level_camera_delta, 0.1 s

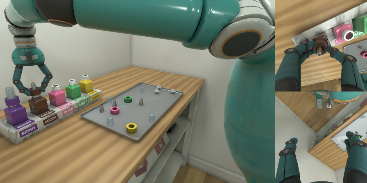R 415 8 702, 0 100 0, -95 0 -31, 126, tips 0 -75 146, 12 74 147, -12 74 147. L -350 237 556, -1 100 0, 83 0 56, 27, tips 0 21 145, 12 -23 146, -12 -23 146. Base. Camera 1170, 1 39 92, 100 -3 0

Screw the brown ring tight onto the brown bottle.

R500500500 L500501500499553500485t500481492i500517494m500515495
